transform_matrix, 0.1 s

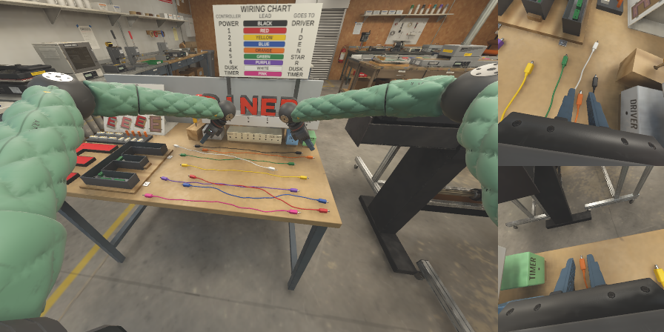R 885 -190 936, 1 -64 -77, -100 -3 1, 23. L 874 354 934, -1 64 -77, 100 1 -1, 23. Base. Head 8 38. Camera 153 14 1372, 77 11 -63, 14 -99 0
right matrix: 0.031 -0.999 0.013 0.885 -0.771 -0.032 -0.636 -0.190 0.636 0.009 -0.771 0.936; gripper: 0.023
left matrix: -0.003 1.000 -0.012 0.874 0.767 0.011 0.641 0.354 0.641 -0.007 -0.767 0.934; gripper: 0.023
base: 0.000 0.000 0.000
head: 0.141 0.665

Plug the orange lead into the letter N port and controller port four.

right matrix: 0.014 -1.000 0.009 0.888 -0.765 -0.017 -0.643 -0.192 0.643 0.002 -0.765 0.916; gripper: 0.020
left matrix: -0.012 1.000 -0.012 0.878 0.767 0.016 0.641 0.353 0.641 -0.001 -0.767 0.915; gripper: 0.022
